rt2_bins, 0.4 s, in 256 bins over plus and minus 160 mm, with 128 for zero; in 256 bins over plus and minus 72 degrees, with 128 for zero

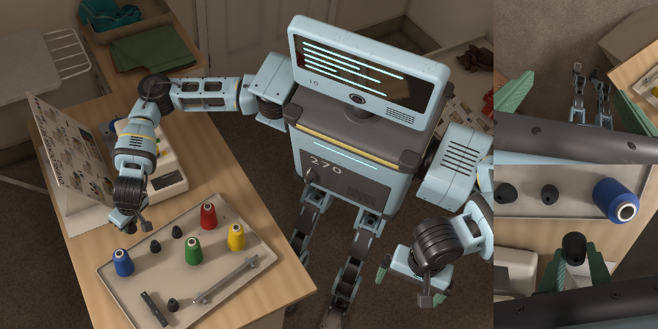R 453 -492 147, -1 -20 -98, 100 -10 1, 29. L 388 254 406, 1 -1 -100, 7 -100 1, 110. Base. Camera 961 176 1430, -54 -30 -79, -50 87 1

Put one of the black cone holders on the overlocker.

0 86 51 152 128 129 129 201 128 128 128 128 128 128 0 128 128 128
